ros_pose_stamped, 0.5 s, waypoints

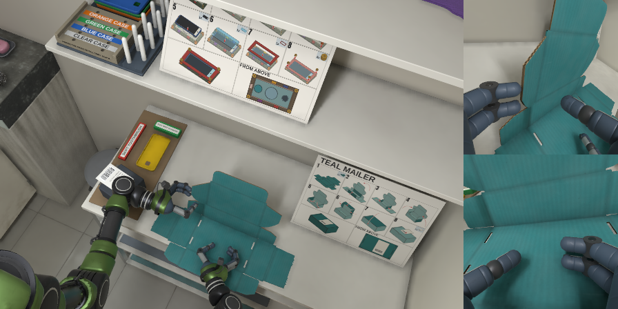R 508 -6 21, 93 15 -35, 12 -99 -10, 43, tips 0 -31 129, 12 30 130, -12 30 131. L 588 133 139, 62 -71 -33, -66 -70 26, 44, tips 0 31 130, 12 -30 131, -12 -30 130. Base. Camera 100 -142 1407, 48 15 -87, 39 -92 5
right_pose: {position: {x: 0.5076, y: -0.0060, z: 0.0208}, orientation: {x: -0.820, y: -0.021, z: -0.566, w: 0.077}}
right_gripper: {position: 0.0434}
right_thumb: {thumb_x: 0.0000, thumb_y: -0.0306, thumb_z: 0.1293}
right_index: {index_x: 0.0115, index_y: 0.0297, index_z: 0.1304}
right_middle: {middle_x: -0.0115, middle_y: 0.0301, middle_z: 0.1307}
left_pose: {position: {x: 0.5884, y: 0.1330, z: 0.1389}, orientation: {x: 0.783, y: -0.232, z: 0.488, w: 0.308}}
left_gripper: {position: 0.0437}
left_thumb: {thumb_x: 0.0000, thumb_y: 0.0311, thumb_z: 0.1297}
left_index: {index_x: 0.0115, index_y: -0.0298, index_z: 0.1307}
left_middle: {middle_x: -0.0115, middle_y: -0.0295, middle_z: 0.1305}
base: {forward: 0.0000, left: 0.0000, turn_left: 0.000}

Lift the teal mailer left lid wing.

right_pose: {position: {x: 0.5105, y: -0.0089, z: 0.0337}, orientation: {x: -0.828, y: -0.005, z: -0.552, w: 0.099}}
right_gripper: {position: 0.0442}
right_thumb: {thumb_x: 0.0000, thumb_y: -0.0315, thumb_z: 0.1292}
right_index: {index_x: 0.0115, index_y: 0.0304, index_z: 0.1303}
right_middle: {middle_x: -0.0115, middle_y: 0.0308, middle_z: 0.1327}
left_pose: {position: {x: 0.5248, y: 0.1384, z: 0.1101}, orientation: {x: 0.790, y: -0.284, z: 0.492, w: 0.230}}
left_thumb: {thumb_x: 0.0000, thumb_y: 0.0311, thumb_z: 0.1296}
left_index: {index_x: 0.0115, index_y: -0.0298, index_z: 0.1306}
left_middle: {middle_x: -0.0115, middle_y: -0.0298, middle_z: 0.1304}
base: {forward: 0.0001, left: 0.0001, turn_left: 0.000}
